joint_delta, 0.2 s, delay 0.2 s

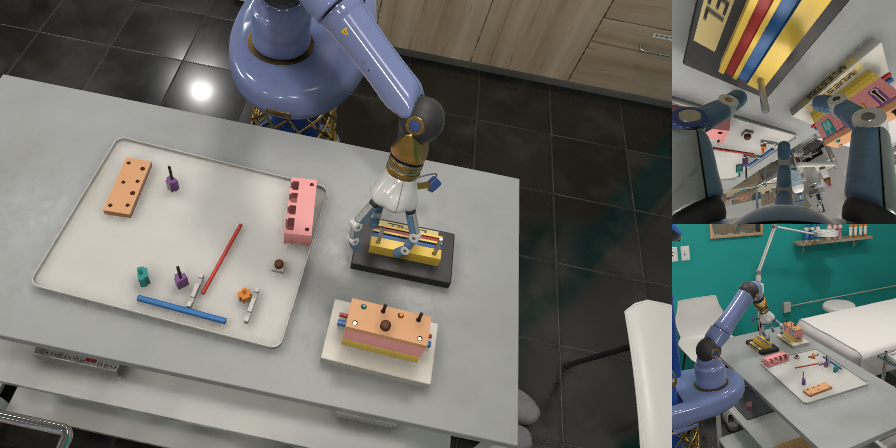R joints -15 46 39 82 -56 59 62, 574 315 904, 37 -9 -92, 92 18 35, 80, tips 0 -54 146, 38 22 145, -40 23 146. Torso joints 484. Base. Camera 1162 271 1805, -56 -3 -83, -20 98 9

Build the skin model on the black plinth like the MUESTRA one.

R444453401635272453613466t500517493i484490488m517490487
